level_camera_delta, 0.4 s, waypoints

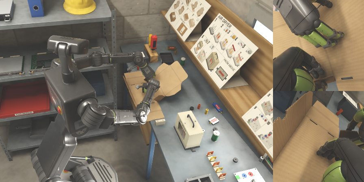R 119 1254 1345, 0 100 1, -22 -1 98, 76, tips 16 2 124, 21 90 126, 4 94 125, -12 95 122, -27 95 107. L 138 1209 1479, 14 85 51, -65 -31 69, 13, tips 15 -30 125, 21 -59 125, 4 -59 125, -12 -57 122, -28 -63 109. Base. Camera 2121, 3 67 74, 100 -4 0

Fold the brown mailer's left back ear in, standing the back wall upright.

R501516495498501500502t499499500i500503500m500499500r500500500l500501500 L499500495500500500487t500495499i500508500m500508500r500505499l500508500 B500500500
